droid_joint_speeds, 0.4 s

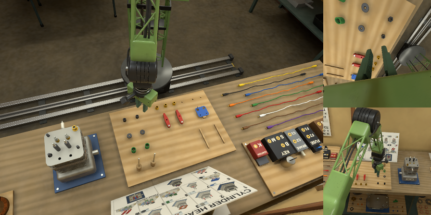R joints 3 53 101 -1 26 36, 881 -40 116, 1 -1 -100, -61 -79 0, 24. Torso joints 853. Base. Camera 1339 -40 864, -53 9 -85, 4 100 9

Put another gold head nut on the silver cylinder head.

[-0.24, 0.05, 0.26, 0.03, -0.30, -0.95, 0.77, 0.000, 0.000, 0.000, 0.000]
